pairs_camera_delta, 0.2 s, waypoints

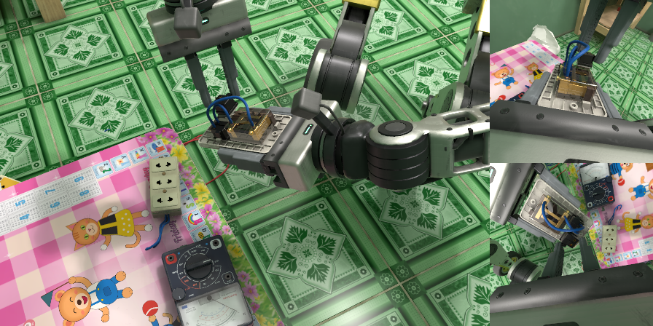R -34 -94 626, 21 75 62, -94 34 -9, 27. L -1 -37 634, -79 -14 60, 50 -71 49, 70. Camera 1022, 0 -55 -83

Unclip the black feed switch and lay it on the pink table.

R: position x=-11 y=-5 z=+2 rotation rx=+0.3 ry=+0.0 rz=+0.0 grip=-4 | L: position x=+11 y=+8 z=+2 grip=-4
